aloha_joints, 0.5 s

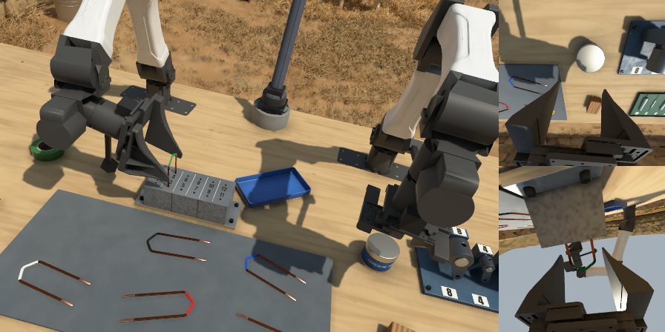R joints 7 21 107 50 14 -87, 389 -104 92, -11 96 -24, -99 -11 0, 68. L joints 1 22 80 76 89 -5, 395 297 112, 4 -1 -100, 10 100 -1, 75. Camera 887 137 562, -76 -14 -63, -30 94 14
[0.013, 0.379, 1.400, 1.324, 1.557, -0.085, 1.00, 0.121, 0.366, 1.860, 0.874, 0.243, -1.525, 0.91]

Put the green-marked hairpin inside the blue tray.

[0.013, 0.379, 1.400, 1.324, 1.557, -0.085, 1.00, 0.121, 0.371, 1.852, 0.898, 0.240, -1.552, 0.54]
